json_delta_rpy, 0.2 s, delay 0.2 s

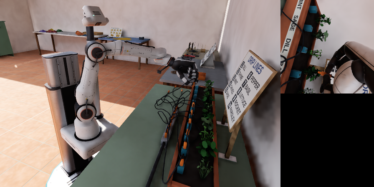R 492 528 1035, 79 -24 -56, 31 95 3, 0, tips 25 53 155, 26 79 157, 9 64 89, -14 61 79, -31 59 72. Base. Camera 882 -432 1420, -60 68 -43, 74 67 3

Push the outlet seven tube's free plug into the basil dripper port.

{"arm": {"position": {"x": 3.1, "y": -0.9, "z": -18.0}, "rotation": {"roll": -0.1, "pitch": -0.2, "yaw": 0.3}}}
